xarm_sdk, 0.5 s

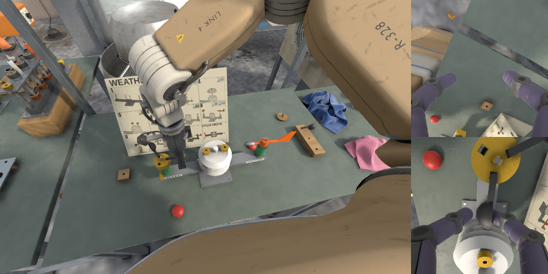R 337 -50 155, -3 -3 -100, 99 -16 -3, 13, tips 0 -16 146, 0 14 147. L 322 408 253, 0 0 -100, 94 34 0, 56, tips 0 37 146, 0 -36 146. Base. Camera 85 -24 597, 55 -22 -81, -37 -93 0
right.set_servo_cartesian([336.7, -50.1, 154.6, -178.5, 2.2, 81.1])
right.set_gripper_position(90)
right.move_thumb(0.0, -16.1, 145.8)
right.move_index(0.0, 13.8, 146.6)
left.set_servo_cartesian([322.1, 408.5, 252.5, 180.0, 0.1, 110.2])
left.set_gripper_position(380)
left.move_thumb(0.0, 36.8, 145.9)
left.move_index(0.0, -36.2, 146.3)
base.move(0.0, 0.0, 0.0)

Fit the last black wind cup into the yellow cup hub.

right.set_servo_cartesian([336.8, -49.5, 157.4, -178.5, 2.2, 81.1])
right.set_gripper_position(268)
right.move_thumb(0.0, -28.7, 145.7)
right.move_index(0.0, 27.8, 146.6)
left.set_servo_cartesian([322.0, 408.6, 252.5, 180.0, 0.1, 110.2])
left.set_gripper_position(383)
left.move_thumb(0.0, 37.4, 145.9)
left.move_index(0.0, -36.4, 146.3)
base.move(0.1, 0.0, 0.0)
